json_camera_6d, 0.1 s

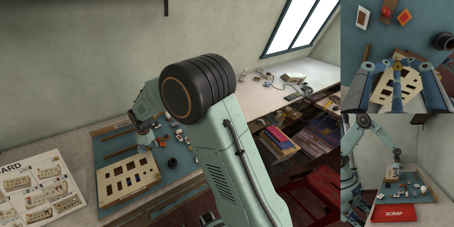R -120 184 709, 1 72 70, 38 64 -67, 18, tips 0 -17 146, 15 9 146, -16 9 146. Base. Camera 732, 0 -71 -70
{"arm": {"position": [-0.120, 0.184, 0.709], "rotation": [0.924, -0.270, 0.271, 0.382, 0.641, -0.666], "gripper": 0.018, "thumb": [0.000, -0.017, 0.146], "index": [0.015, 0.009, 0.146], "middle": [-0.016, 0.009, 0.146]}, "base": [0.000, 0.000, 0.000]}

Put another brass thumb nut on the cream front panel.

{"arm": {"position": [-0.121, 0.187, 0.713], "rotation": [0.925, -0.266, 0.271, 0.380, 0.644, -0.664], "gripper": 0.004, "thumb": [0.000, -0.006, 0.141], "index": [0.000, 0.002, 0.138], "middle": [0.000, -0.001, 0.138]}, "base": [0.000, 0.000, 0.000]}
